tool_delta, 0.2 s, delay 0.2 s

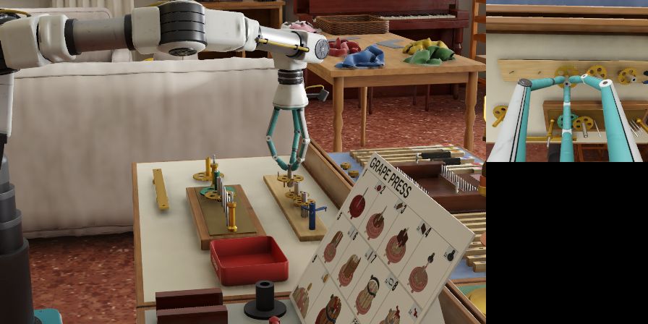R 107 523 1902, 0 100 0, -36 0 -93, 9, tips 0 -11 199, 9 6 199, -10 6 199. Camera 616, 0 26 97, 100 2 0

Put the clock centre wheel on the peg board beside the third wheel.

R500500509500500500491t500506498i494496497m507496497
